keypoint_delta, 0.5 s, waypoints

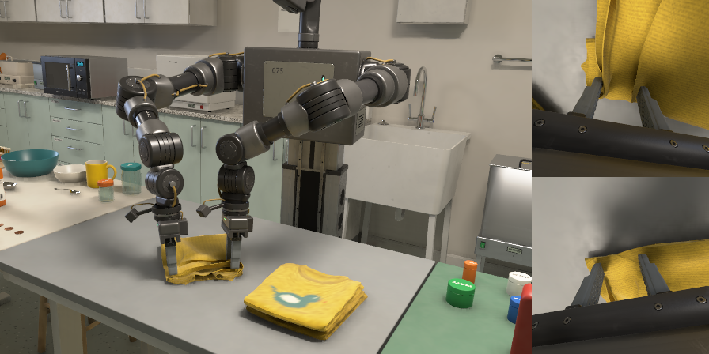R -212 533 1088, 9 99 -10, -25 12 96, 50. L -66 533 1128, -2 99 -13, -25 12 96, 49. Base. Camera 1318, 1 27 96, 100 -3 0

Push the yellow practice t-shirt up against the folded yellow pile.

R502501494503499483495503512 L502502491496501516504498487 B500500500
